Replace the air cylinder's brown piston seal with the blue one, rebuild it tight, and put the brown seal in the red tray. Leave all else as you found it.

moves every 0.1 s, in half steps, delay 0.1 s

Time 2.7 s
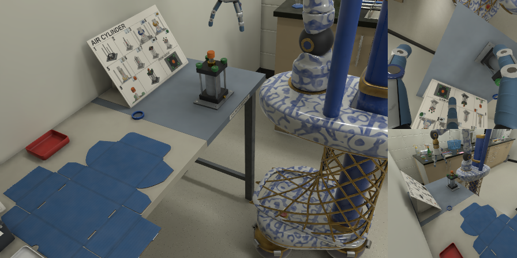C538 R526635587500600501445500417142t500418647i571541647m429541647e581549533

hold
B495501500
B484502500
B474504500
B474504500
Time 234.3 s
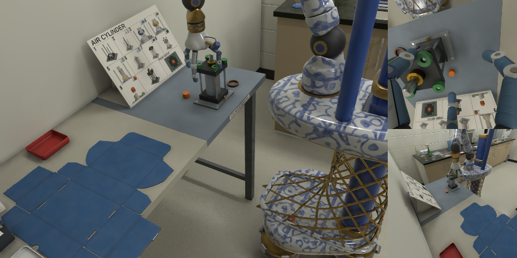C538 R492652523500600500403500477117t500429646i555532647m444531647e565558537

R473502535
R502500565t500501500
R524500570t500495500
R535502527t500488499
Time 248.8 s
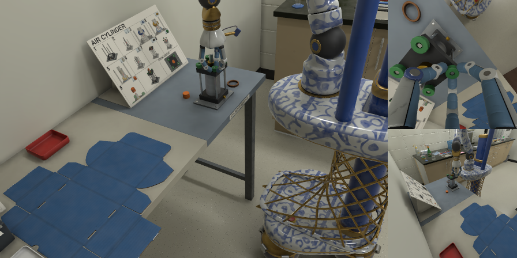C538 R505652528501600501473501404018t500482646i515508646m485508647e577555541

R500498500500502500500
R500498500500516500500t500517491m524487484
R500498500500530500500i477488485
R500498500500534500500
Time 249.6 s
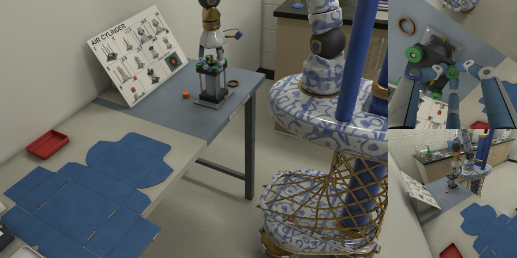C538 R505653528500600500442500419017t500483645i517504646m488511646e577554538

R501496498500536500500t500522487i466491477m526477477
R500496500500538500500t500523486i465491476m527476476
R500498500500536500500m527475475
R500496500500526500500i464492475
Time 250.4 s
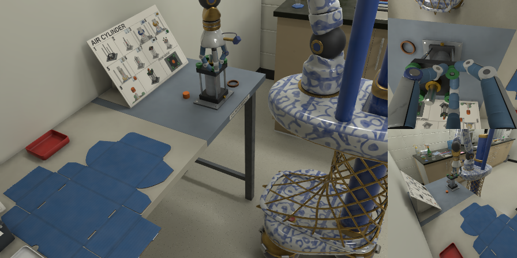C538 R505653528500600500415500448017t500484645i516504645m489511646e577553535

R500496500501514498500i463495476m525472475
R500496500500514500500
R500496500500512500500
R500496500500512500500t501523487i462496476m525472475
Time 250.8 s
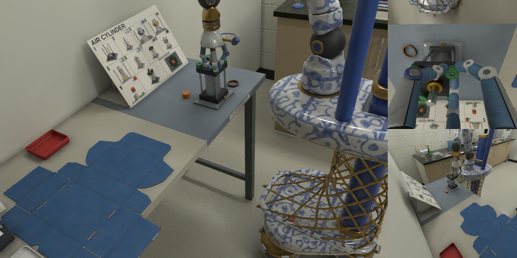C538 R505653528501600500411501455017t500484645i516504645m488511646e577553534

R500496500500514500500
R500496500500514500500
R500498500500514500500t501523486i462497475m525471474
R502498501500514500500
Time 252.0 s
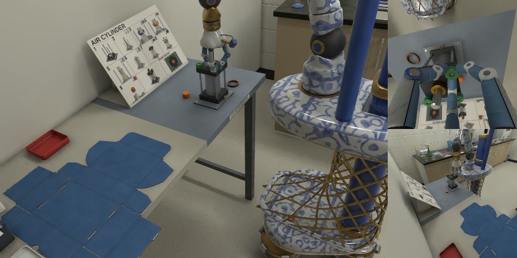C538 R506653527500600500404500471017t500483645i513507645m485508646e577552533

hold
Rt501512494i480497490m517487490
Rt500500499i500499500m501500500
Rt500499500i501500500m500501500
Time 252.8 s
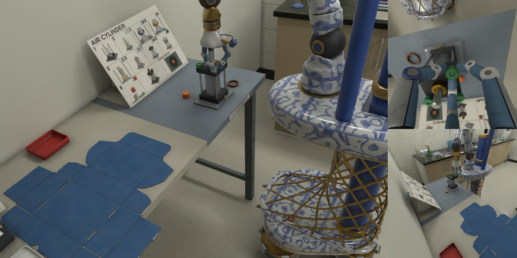C538 R506653528500600500404500472023t500480645i517508646m482510647e577552533

Rt500498500
Rt500499500i501503499m498501500
Ri502502500m498501500
R500490500t500499501i502501501
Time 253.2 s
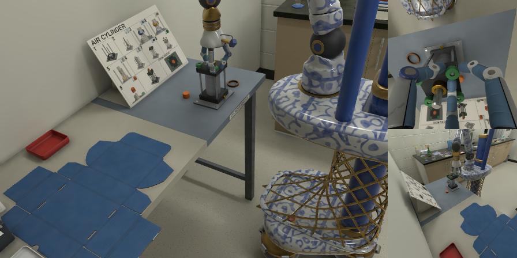C538 R506653528500600500404500472028t500478645i519511645m479511646e577552533

R500472500t500498501i502501501m499501500
R499450502
R500432504
R495430518
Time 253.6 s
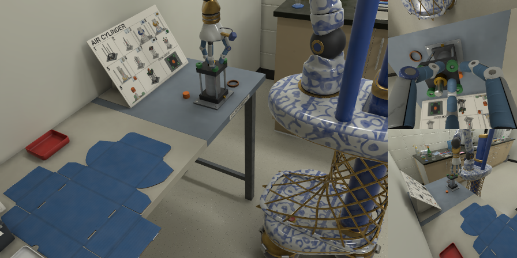C538 R505643528500600500404500472031t500476646i520512646m479512646e581551529

R490446541500502500500
R485468564498504499500t500499500
R482488581498504499500
R483506584500504500500
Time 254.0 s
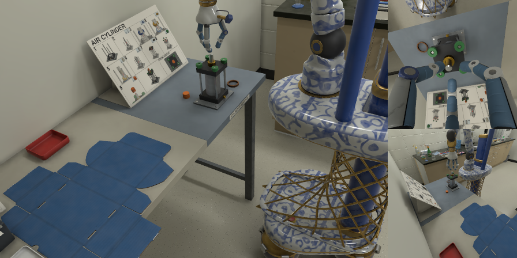C538 R503635540500600499403500474032t500476646i520512646m479512646e580552533

R486522571502504501500
R490542546
R495566523
R499570509
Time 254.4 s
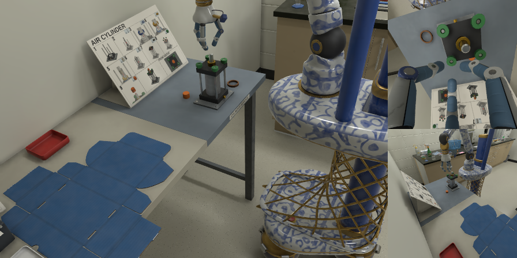C538 R500644551500600499403500476032t500475646i520512646m479512646e576555541

R500556500
R501536498
R501516498500502500500
hold
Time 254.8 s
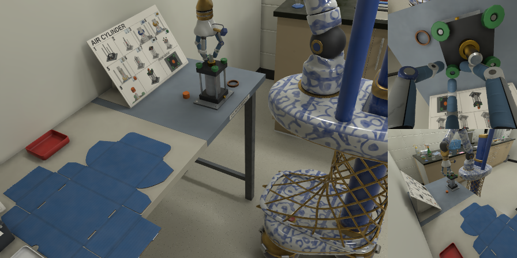C538 R500652552500600499403500476032t500475646i520512646m479512646e574556543

hold
Rt500502500i499499500m502499500
Rt500504500i497498500m504498500
hold
Rt500504500i497498500m504498500
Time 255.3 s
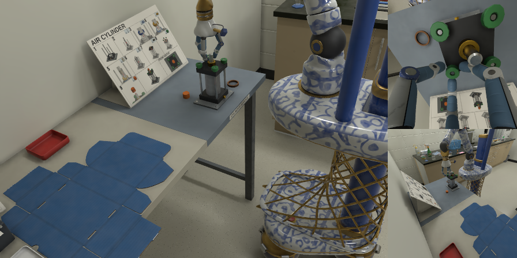C538 R500652551500600499403500476026t500479646i518510646m481510646e574556543

Rt500504500i496498500m504498500
Rt500504500m504498500
Rt500504500i500501500m504498500
Rt500504498i493496497m507496497
Rt500514492i480488488m519489488
Rt500518490i475485484m524486484
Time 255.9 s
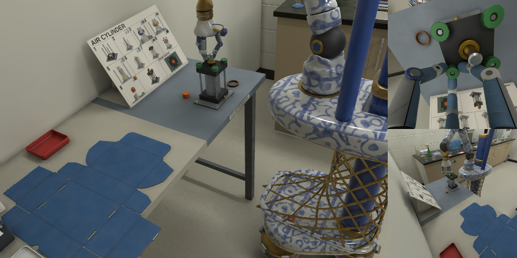C538 R500652552500600500403500476020t500482646i516509646m485509647e574556543

R500500500500502500500i477486485m523487485
R502498501500514500500
R502498501501528498500i477486485m522487485
R500498500501534498500t500518490i476486484m522486484e500500500
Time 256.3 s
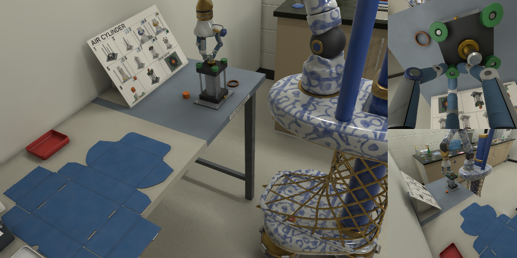C538 R500652552500600500401500484018t500483646i515508646m486509646e573556542

R500498500500536500500t500521488i473486481m525484481
R500498500500536500500t500523486i469485478m527482479
R501498498500536500500t500524485i467485476m527481478
R501498498500536500500i466486475m526481478
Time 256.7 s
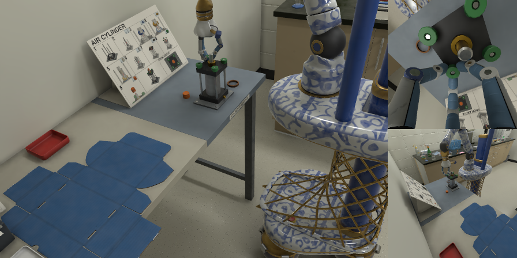C538 R500652552501600500400501506017t500483645i517506646m488509645e573556542

R499498497500536500500i466487476
R499498497500536500500
R499498497500534500500
R498498499500526500500i466487476m525480479
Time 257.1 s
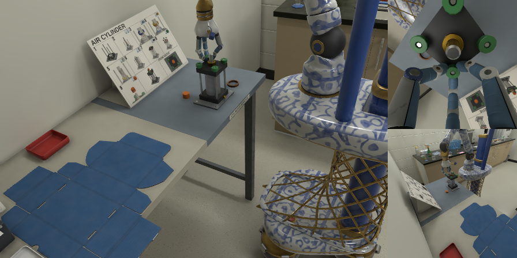C538 R500653552500600499406500533017t500484645i517506646m488509645e573556541

R498498499502518501500
R497498498503514499500i464489476m523479479
R498498496501514498500
R500500500500500500500
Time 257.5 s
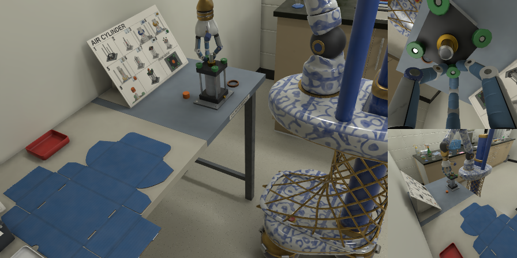C538 R501653552500600500412500547017t500484645i518505646m490510645e573556540

Rt501524486i463491476m522477480
hold
Rt501523486i462491475m521477480
hold
R498500499t501522487i463490475m522479480
Rt501511494i482494491m511490492
Rt500499500i500500501m500501500
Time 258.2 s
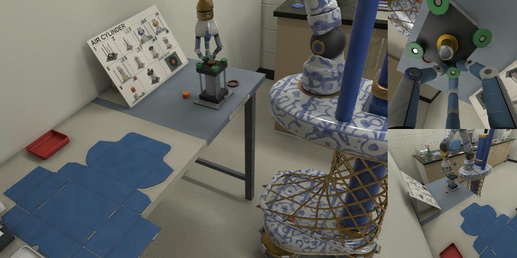C538 R501652552500600500411500546020t500482645i520505647m489510645e573556540

Ri500501500m499501500
Rt500499500i500501500m498501500
Rt500499500i501502500
Rt500498500i502502500m498501500
Rt500497500i503503500m497501500
Rt500498499
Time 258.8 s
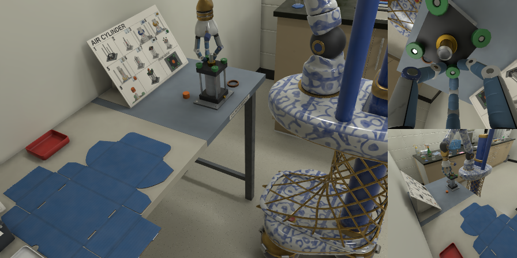C538 R500653552500600500412500547025t500479646i522507646m486511645e573556540

Rm499500500
Rt500501500i502502500
R500488500
R500470500i501501500
R498448496500498500500t500499500i499501500m497501500
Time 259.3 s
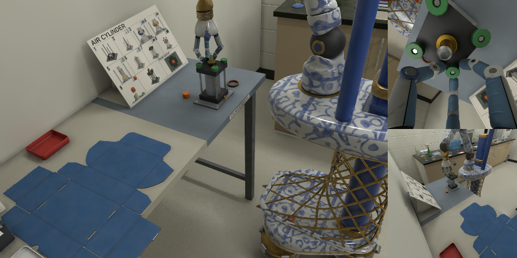C538 R500651552500600500411500547028t500479645i524509646m485512645e574555539

R493430489500496500500t500498501i498502500m495501501
R482432472500490500500t500497501i497502500m495501501
R469450452500482500500i498502500m496500501
R461480442500478500500
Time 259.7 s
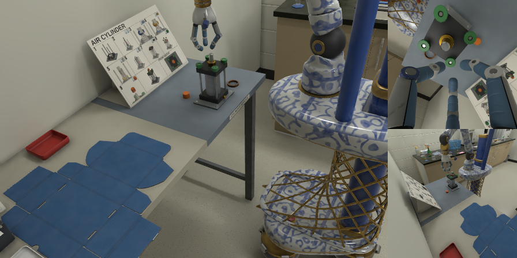C538 R498637548500600500409500542031t500477646i522511646m481512646e575554535

R463510443500478500500
R475542458500484500500
R488566478500492500500
R497568493
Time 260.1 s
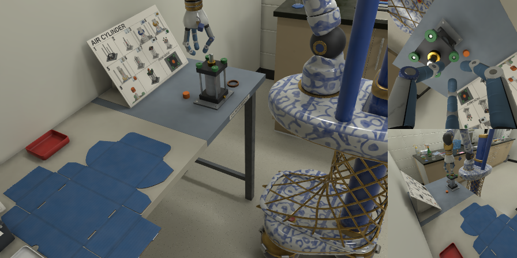C538 R491642537500600501404500529032t500476646i521512646m479512646e568557537

R500556500
R502534501
R500512500
R501502498
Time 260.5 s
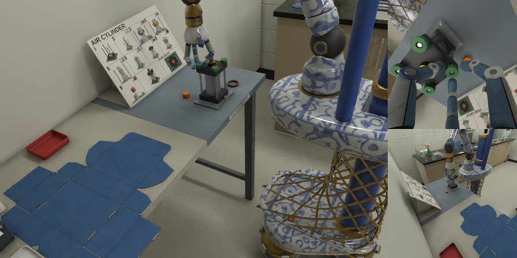C538 R491652537500600501404500528032t500476646i521512646m479512646e565558538

hold
hold
Rt500505500i496498500m503498500
hold
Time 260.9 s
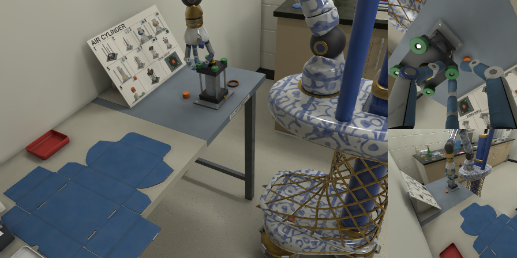C538 R491652537500600501404500528031t500477646i521512646m480512646e566558538

Rt500505500m504498500
Rt500505500i496498500m504498500
Rt500500501
Rt500499500i496498500m499500500
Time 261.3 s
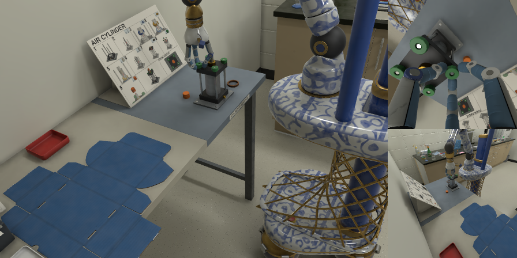C538 R491652537500600501404500528022t500482647i517509646m483510647e566558538

Ri496498500m499500500
Rt500509496i493496496m509495496
Rt500517492i483490489m519489489
Rt500515494i485492491m517490491
R500498500500508500500t500516492i482490489m518489489
R500498500500522500500t500519491i480488487m521487487
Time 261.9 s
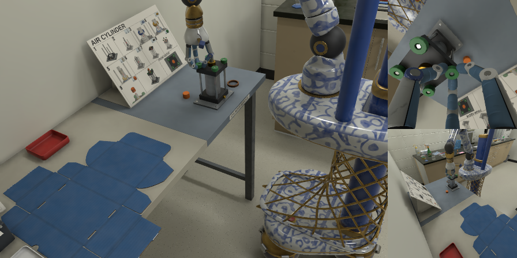C538 R491652537500600501404500528018t500483646i514508646m485510646e566558538

R499498502500532500500t500520490i478487485m522486486
R499498502500536500500
R500498500500536500500m521485486
R500498500500536500500
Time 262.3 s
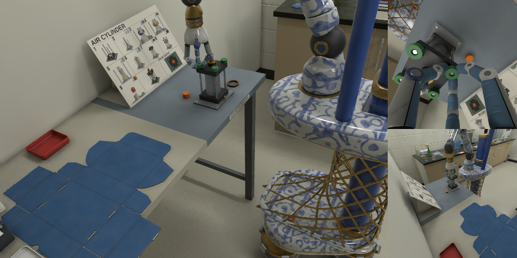C538 R491652537500600500412500548017t500483646i514508646m486510646e565558537

R500498500500536500500
R500498500500536500500
R500498500502536501500e503500499
R500498500502536501500
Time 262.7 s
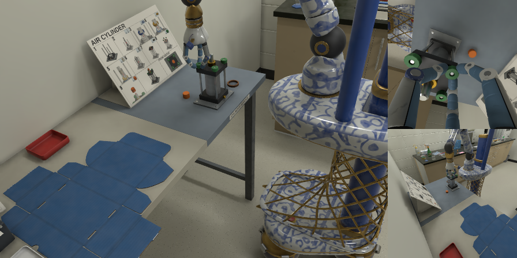C538 R491652537500600500431500572017t500483646i514509646m485510646e565558535

R500498500500536500500
R500498500500534500500
R500498500500534500500
R500498500500534500500i479486486
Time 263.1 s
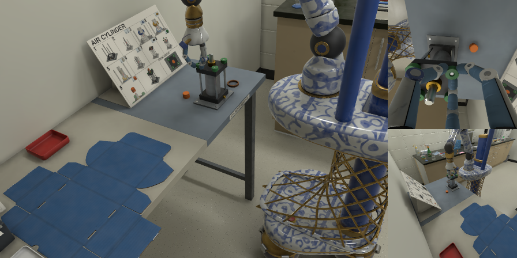C538 R491652537500600500452500588017t500483646i514509646m485510646e565557534

R500498500500536500500
R500498500502536501500
R500498500502526501500
R500498500500512500500
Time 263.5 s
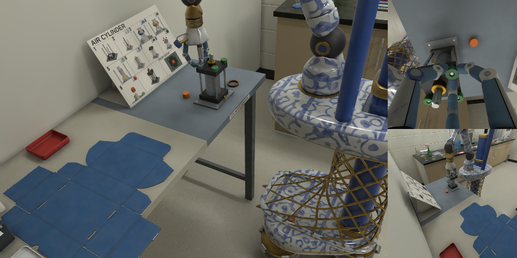C538 R491652537500600500474500597017t500483646i514508646m485510646e565557533

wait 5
R500496500
hold
hold
Rt500514493i485490491m515489491
Rt500504498i495497498m505497498
Rt500499500i501500500m499500500
Rt500499500i501501500m499501500
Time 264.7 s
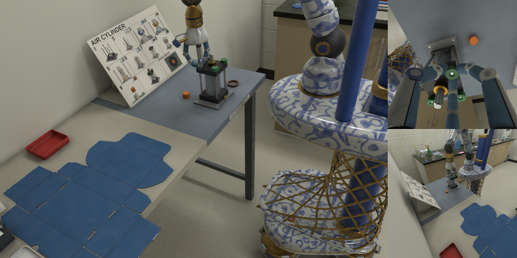C538 R491652537500600500479500598019t500482647i514509646m485510646e565557533

Rt500499500i501501500m499501500
Rt500498499i502501499m499501499
Rt500496499i503502499m497502499
hold
Rt500497500i503501500m498501500
Ri502501501m499500501
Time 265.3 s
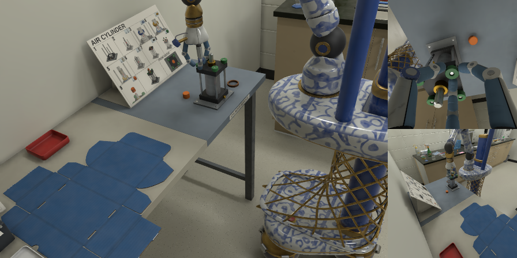C538 R491652537500600500479500598029t500477646i518511645m481513646e565557533

R500500500500490500500i502500501m499499501
R500500500500456500500
R502500501500422500500
R502500501500406500500
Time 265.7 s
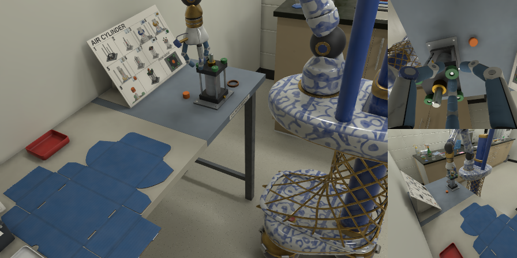C538 R491652537500600501458500591031t500476646i520512646m480512647e565557534

R500500500500404500500
R500500500498404499500
R500500500498414499500
R500500500500448500500e501502517
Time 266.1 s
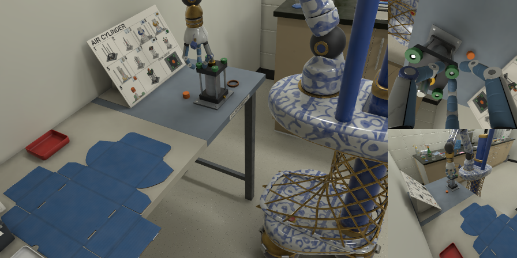C538 R491652537500600501412500548031t500476646i520511646m479512647e566558537

hold
hold
hold
Rt500502500i498499500m503498500
Rt500504500i496498500m505497500
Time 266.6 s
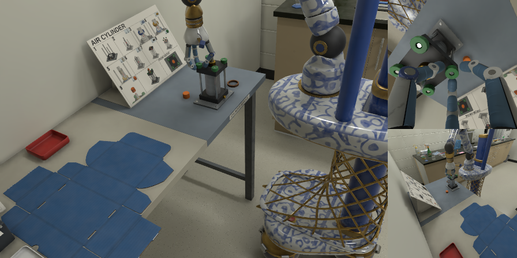C538 R491652537500600501404500527031t500476646i520511646m479512647e566558539

hold
Rt500504501i496498501m505497500
Rt500504501i496498501m505497500
Rt500499500i496497500m501500500
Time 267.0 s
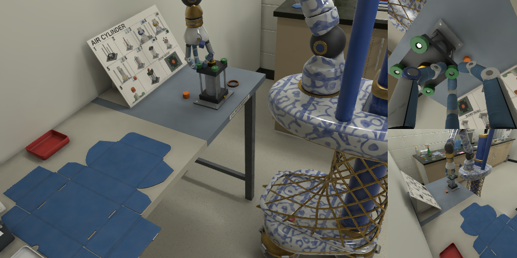C538 R491652537500600501404500527022t500480646i517510647m484509647e566558539

Rt500506497i491495495m509495495
Rt500517491i479488486m522488486
Rt500524487i472484479m530483478
Rt500519490i477487484m524486483
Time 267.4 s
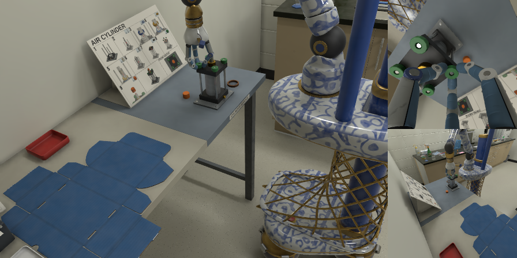C538 R491652537500600501404500527017t500483646i514507646m485508646e566558539

R502498501500502500500i477488485
R502498501500516500500t500517491
R500498500500530500500i477489485
R500498500500536500500t500518490i475488483m525484482
R500498500500536500500t500520489i473488482m526483481
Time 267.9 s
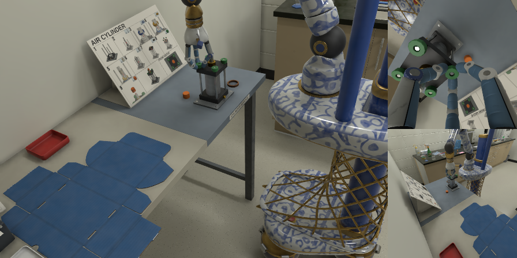C538 R491652537500600501409500541017t500483646i515507646m486509646e565558538

R502498501500536500500
R500498500500536500500
R500498500500536500500
R500498500500536500500
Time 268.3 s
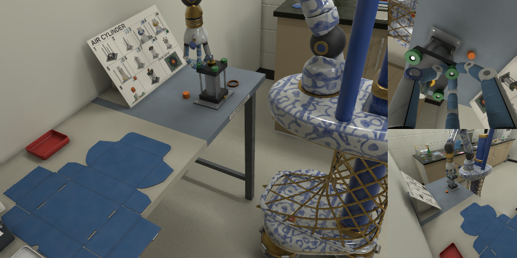C538 R491652537500600500423500564017t500483646i515507646m486509646e565558536

R500498500500536500500
R500498500500536500500
R500498500502536501500t500521488i471489480m527481479
R500498500502536501500t500523486i468487477m529479476
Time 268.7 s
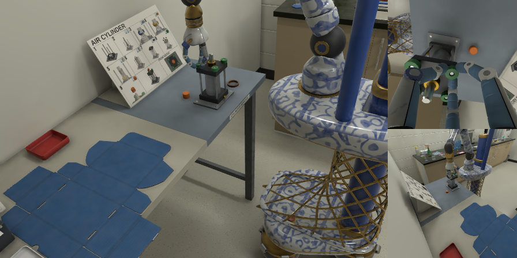C538 R491652537500600500440500580017t500483646i515507646m486509646e565557535

R500498500500536500500t500524485i467487475m530479474
R500498500500536500500
R500496500500536500500t500524486m530478475
R500496500500534500500
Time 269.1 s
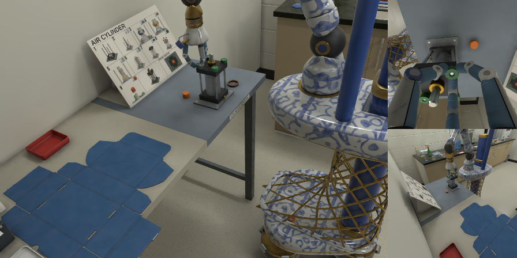C538 R491652537500600500467500594017t500483645i515507646m486509646e565557533

R500498500500520500500
hold
Ri467488476m530477474
hold
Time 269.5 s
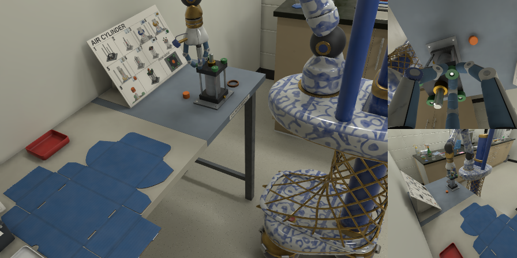C538 R491652537500600500478500598018t500483646i515507646m486510647e565557533

Rt500517491i476490485m523483484
Rt500505498i492497497m507495497
Rt500499500i501500500m499500500
Rt500499500m499501500
R500498500t500499499i501501499m499501499
Rt500498499i501501499m499501499
Rt500497499i502502499m497501499
Rt500497500
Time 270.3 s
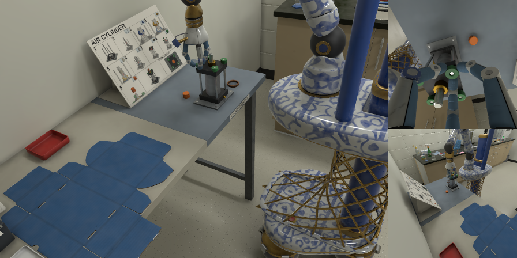C538 R491652537500600500479500598023t500480645i517508646m484511646e565557533

R500500500500492500500t500499500i503502500m497501500
R500500500500458500500t500499501i502502501m497500501
R500500500500422500500t500499501i502502501
R502500501500406500500e505504522
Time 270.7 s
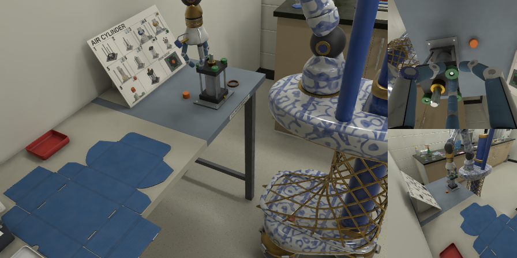C538 R491652537500600501450500587030t500477646i520511646m480512647e565557534

R502500501500404500500t500499501
R500500500498404499500
R500500500498414499500i500501500
R500500500499448502500
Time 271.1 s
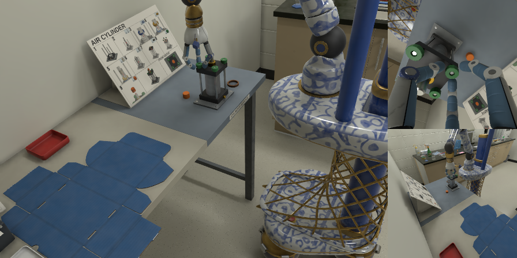C538 R491652537500600501406500535031t500476647i521511646m479512647e565558538

R501500498500482500500
R500498500500498500500
hold
hold
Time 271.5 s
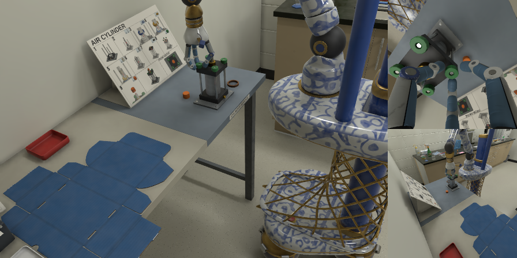C538 R491652537500600500404500527031t500476647i521512646m479512647e566558538

hold
Rt500501500m501500500
Rt500505500i496498500m505497500
Rt500505500
Rt500505500i496498500m505497500
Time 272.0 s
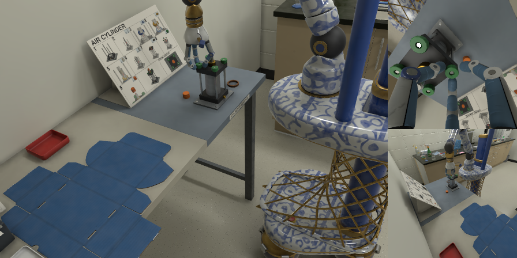C538 R491652537500600500404500528027t500479647i519511646m482511647e566558538

Rt500500499i496498500m505497500
R500500500t500500499i496498500m501499499
Ri496497500
Rt500507497i493496496m509495495
Rt500517493i482490489m521488488
